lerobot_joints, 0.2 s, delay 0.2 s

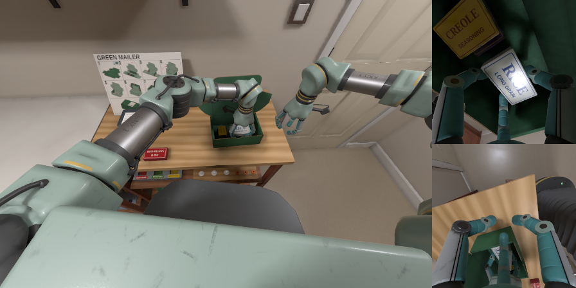R joints 95 42 -106 94 -115 92 61, 531 -254 975, 0 0 -100, -79 62 0, 33, tips 0 -24 146, 21 12 147, -21 12 146. L joints 82 -5 -105 56 -114 87 47, 554 -66 885, -1 0 -100, 98 18 -1, 64, tips 0 47 147, 32 -20 146, -30 -18 146. Torso joints 435. Base. Head 6 56. Camera 98 5 1457, 54 6 -84, 11 -99 0
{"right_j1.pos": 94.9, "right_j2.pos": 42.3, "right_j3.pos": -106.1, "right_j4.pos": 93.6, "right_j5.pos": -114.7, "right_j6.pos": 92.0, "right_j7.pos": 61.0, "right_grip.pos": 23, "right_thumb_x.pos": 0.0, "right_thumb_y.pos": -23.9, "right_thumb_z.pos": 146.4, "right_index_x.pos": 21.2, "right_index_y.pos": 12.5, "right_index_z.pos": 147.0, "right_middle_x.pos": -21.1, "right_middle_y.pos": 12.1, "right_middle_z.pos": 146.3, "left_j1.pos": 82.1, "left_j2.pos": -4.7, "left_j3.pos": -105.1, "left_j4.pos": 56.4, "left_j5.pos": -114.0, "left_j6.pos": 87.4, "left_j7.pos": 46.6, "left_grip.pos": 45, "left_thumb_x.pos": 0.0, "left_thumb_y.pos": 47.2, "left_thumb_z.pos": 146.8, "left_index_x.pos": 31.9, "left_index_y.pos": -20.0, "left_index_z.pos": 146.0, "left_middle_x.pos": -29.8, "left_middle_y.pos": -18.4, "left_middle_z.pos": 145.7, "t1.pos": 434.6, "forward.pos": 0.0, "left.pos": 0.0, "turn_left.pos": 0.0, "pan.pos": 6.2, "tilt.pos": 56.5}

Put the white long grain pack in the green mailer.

{"right_j1.pos": 94.8, "right_j2.pos": 42.4, "right_j3.pos": -106.1, "right_j4.pos": 93.5, "right_j5.pos": -114.7, "right_j6.pos": 92.0, "right_j7.pos": 60.9, "right_grip.pos": 23, "right_thumb_x.pos": 0.0, "right_thumb_y.pos": -23.6, "right_thumb_z.pos": 147.0, "right_index_x.pos": 20.8, "right_index_y.pos": 12.4, "right_index_z.pos": 146.9, "right_middle_x.pos": -21.3, "right_middle_y.pos": 12.6, "right_middle_z.pos": 146.6, "left_j1.pos": 80.7, "left_j2.pos": -5.0, "left_j3.pos": -105.4, "left_j4.pos": 55.3, "left_j5.pos": -114.6, "left_j6.pos": 86.0, "left_j7.pos": 46.8, "left_grip.pos": 34, "left_thumb_x.pos": 0.0, "left_thumb_y.pos": 28.6, "left_thumb_z.pos": 143.5, "left_index_x.pos": 27.9, "left_index_y.pos": -6.8, "left_index_z.pos": 143.7, "left_middle_x.pos": -29.1, "left_middle_y.pos": -6.6, "left_middle_z.pos": 143.7, "t1.pos": 434.7, "forward.pos": 0.1, "left.pos": 0.0, "turn_left.pos": 0.0, "pan.pos": 6.2, "tilt.pos": 56.5}
